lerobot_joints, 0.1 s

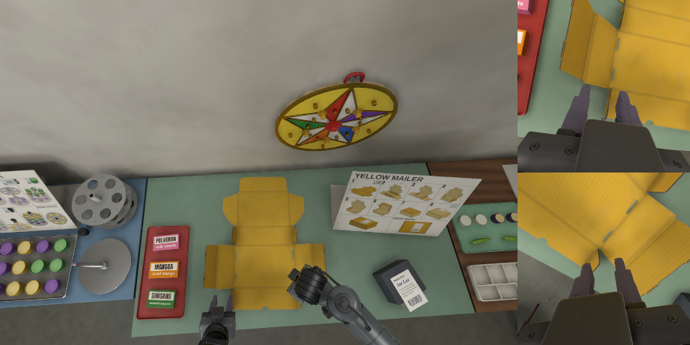R joints -23 25 -36 111 -20 -77 12, 180 -130 152, 1 -1 -100, 77 -64 1, 31. L joints -35 24 -61 103 57 -29 15, 122 114 144, 54 1 -84, 2 -100 0, 37. Torso joints 704. Base. Head 0 69. Camera 216 0 1031, 36 0 -93, 0 -100 0
{"right_j1.pos": -23.2, "right_j2.pos": 25.1, "right_j3.pos": -35.9, "right_j4.pos": 111.3, "right_j5.pos": -20.1, "right_j6.pos": -77.2, "right_j7.pos": 11.8, "right_grip.pos": 33, "left_j1.pos": -34.7, "left_j2.pos": 24.2, "left_j3.pos": -60.9, "left_j4.pos": 103.1, "left_j5.pos": 56.5, "left_j6.pos": -28.6, "left_j7.pos": 15.0, "left_grip.pos": 40, "t1.pos": 703.6, "forward.pos": 0.0, "left.pos": 0.0, "turn_left.pos": 0.0, "pan.pos": 0.1, "tilt.pos": 68.7}

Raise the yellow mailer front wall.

{"right_j1.pos": -17.4, "right_j2.pos": 26.8, "right_j3.pos": -44.5, "right_j4.pos": 108.3, "right_j5.pos": -23.1, "right_j6.pos": -76.0, "right_j7.pos": 6.7, "right_grip.pos": 29, "left_j1.pos": -36.9, "left_j2.pos": 19.3, "left_j3.pos": -64.7, "left_j4.pos": 90.8, "left_j5.pos": 62.4, "left_j6.pos": -9.6, "left_j7.pos": 19.4, "left_grip.pos": 40, "t1.pos": 703.6, "forward.pos": -0.1, "left.pos": 0.2, "turn_left.pos": 0.0, "pan.pos": 0.2, "tilt.pos": 68.6}
